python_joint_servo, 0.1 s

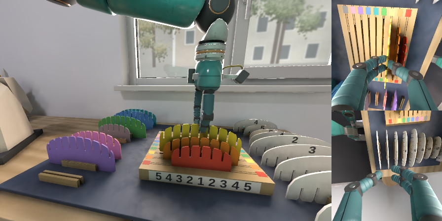R joints 123 100 -75 124 113 -95 52, 398 -304 264, 7 1 -100, 100 1 7, 19, tips 0 -19 145, 12 18 147, -12 18 147. L joints 125 39 -90 97 -82 77 -92, 479 -13 123, 7 2 -100, -99 -7 -7, 0, tips 0 8 145, 12 -7 147, -12 -8 146. Torso joints 399. Base. Head 12 12. Camera 189 19 219, 96 20 -21, 21 -98 0
right.servo_j([2.151, 1.753, -1.302, 2.163, 1.965, -1.653, 0.913])
right.gripper.move(0.019)
right.move_thumb(0.000, -0.019, 0.145)
right.move_index(0.012, 0.018, 0.147)
right.move_middle(-0.012, 0.018, 0.147)
left.servo_j([2.177, 0.675, -1.576, 1.694, -1.427, 1.352, -1.612])
left.gripper.move(0.000)
left.move_thumb(0.000, 0.008, 0.145)
left.move_index(0.012, -0.007, 0.147)
left.move_middle(-0.012, -0.008, 0.146)
torso.move(0.399)
base.move(0.000, 0.000, 0.000)
head.move(0.206, 0.208)

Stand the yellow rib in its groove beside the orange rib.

right.gripper.move(0.020)
right.move_thumb(0.000, -0.019, 0.146)
left.servo_j([2.169, 0.671, -1.580, 1.695, -1.436, 1.346, -1.608])
left.move_thumb(0.000, 0.000, 0.141)
left.move_index(0.012, 0.000, 0.144)
left.move_middle(-0.012, -0.003, 0.144)
